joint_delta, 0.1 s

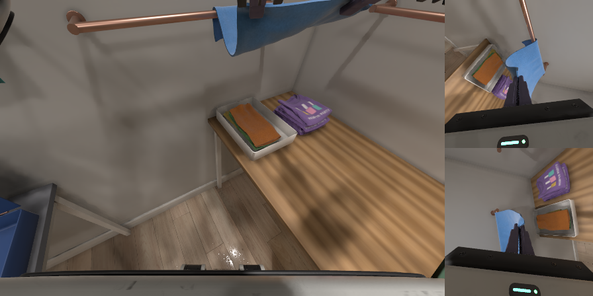R joints 139 60 -97 115 85 -75 -33, 524 -235 1240, 82 11 -56, -57 3 -82, 4. L joints 114 6 -66 98 62 -102 -11, 498 -59 1239, 81 -16 -57, 57 -1 82, 3. Torso joints 314. Base. Head 0 50. Camera 147 0 1279, 64 0 -77, 0 -100 0

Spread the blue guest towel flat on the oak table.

R522498510493534461505496 L524504504487547511489498 T499
